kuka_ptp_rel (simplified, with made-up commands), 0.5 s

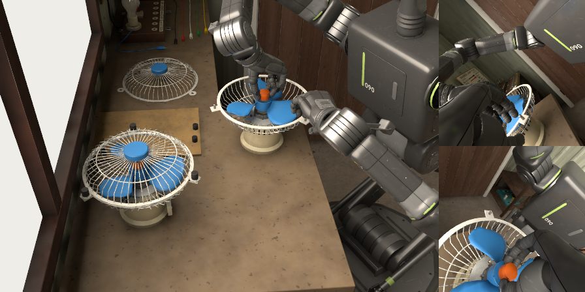R joints 139 23 -121 93 154 -102 -130, 388 -124 979, -1 1 -100, -100 -10 0, 22, tips 15 28 125, 24 64 126, 7 66 126, -10 40 66, -22 39 60. L joints 77 44 -47 115 129 -68 -48, 365 40 987, -9 -50 -86, 35 79 -50, 25, tips 15 -27 125, 21 -67 125, 5 -66 126, -12 -68 121, -27 -69 109. Torso joints 171. Base. Camera 997 760 1698, -37 -67 -64, -87 48 -1

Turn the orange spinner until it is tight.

R: PTP_REL {A1 -7.70, A2 17.95, A3 12.86, A4 8.53, A5 -4.60, A6 18.39, A7 46.63}
R: GRIP(5.4)
R: SET_thumb({thumb_x 1.7, thumb_y 6.3, thumb_z -2.6})
R: SET_index({index_x -0.7, index_y -3.2, index_z -1.3})
R: SET_middle({middle_x -0.4, middle_y -1.9, middle_z -1.4})
R: SET_ring({ring_x 0.1, ring_y 0.3, ring_z -5.2})
R: SET_little({little_x 1.0, little_y 1.0, little_z -3.3})
L: PTP_REL {A1 -0.20, A2 0.07, A3 -0.01, A4 0.07, A5 -0.03, A6 0.04, A7 -0.12}
L: GRIP(24.8)
SET_torso({t1 0.9})
